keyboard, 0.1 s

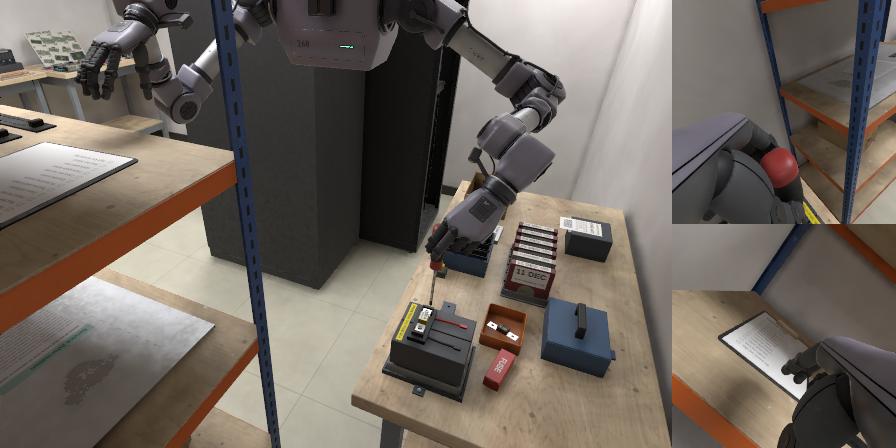R -407 213 833, -11 97 -23, -33 -26 -91, 96, tips 15 -12 123, 26 105 124, 5 106 125, -16 106 122, -40 102 103. L 203 466 683, -30 92 26, 66 0 75, 24, tips 16 -28 124, 22 -67 125, 5 -66 124, -12 -43 56, -28 -41 51. Base. Camera 755, 0 52 85, 100 0 0

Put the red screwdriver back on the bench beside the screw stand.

L> q8 x15
